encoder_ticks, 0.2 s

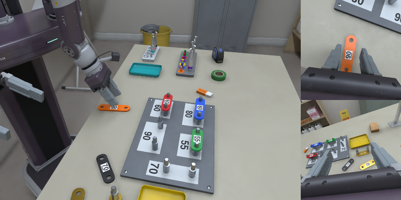R joints 21 -4 60 108 -54 -57 -160, 479 -185 259, 83 42 -38, 42 -90 -9, 94. L joints -27 46 17 127 -132 32 17, 373 128 54, 37 26 -89, 59 -81 0, 46. Torso joints 750. Camera 895 -271 557, -52 58 -63, 76 65 -2
2282,1999,2726,3277,1434,1396,224,94,1740,2570,2239,3494,549,2416,2243,46,750

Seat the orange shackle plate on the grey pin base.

2283,1998,2727,3278,1433,1395,223,94,1732,2588,2254,3478,535,2428,2266,46,750
